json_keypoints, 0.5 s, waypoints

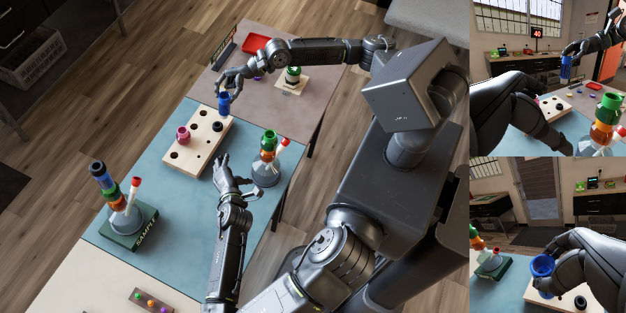R 551 -161 302, -1 76 -65, 100 1 1, 30, tips 12 17 104, 20 59 105, 5 60 105, -9 35 47, -18 35 43. L 403 17 262, 0 -77 -64, -94 23 -26, 81, tips 13 10 103, 18 -89 104, 3 -90 105, -11 -90 102, -24 -88 86. Base. Camera 121 509 1257, 27 -45 -85, -86 -50 0
{"right": {"points": [551.8, -252.1, 380.0, 526.3, -161.1, 302.0, 575.9, -160.4, 302.3], "thumb": [12.3, 17.2, 104.4], "index": [20.5, 59.1, 105.1], "middle": [4.7, 59.8, 105.2], "ring": [-8.7, 35.2, 46.9], "little": [-18.4, 35.4, 42.6]}, "left": {"points": [403.9, 108.6, 338.9, 356.2, 27.9, 248.6, 450.5, 5.1, 275.2], "thumb": [12.6, 10.3, 103.3], "index": [17.7, -89.0, 104.3], "middle": [3.3, -89.5, 105.3], "ring": [-10.5, -90.1, 102.1], "little": [-23.6, -87.9, 85.7]}, "base": [0.0, 0.0, 0.000]}

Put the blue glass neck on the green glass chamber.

{"right": {"points": [444.1, -229.1, 451.3, 387.6, -154.2, 374.4, 419.1, -138.7, 374.5], "thumb": [15.6, 45.6, 95.3], "index": [18.0, 45.4, 101.9], "middle": [5.2, 45.8, 100.9], "ring": [-8.9, 35.3, 46.7], "little": [-18.1, 35.5, 42.5]}, "left": {"points": [403.8, 108.7, 339.0, 356.1, 28.0, 248.6, 450.4, 5.2, 275.3]}, "base": [0.0, -0.3, 0.000]}
